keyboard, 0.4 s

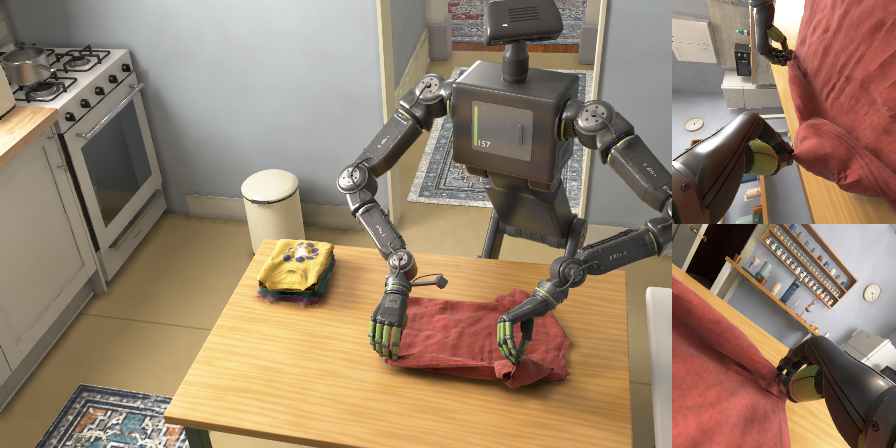R 17 1317 1365, -15 86 -49, -24 -51 -83, 0, tips 18 48 121, 22 59 126, 4 54 124, -12 51 122, -27 54 109. L 278 1252 1259, -14 71 -69, 99 6 -14, 0, tips 12 -40 125, 21 -49 125, 5 -49 126, -13 -47 122, -27 -49 109. Base. Camera 1352, -5 56 82, 100 9 0

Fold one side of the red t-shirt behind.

R> d1 w4 k1 j1 L> d8 r3 w35 k3
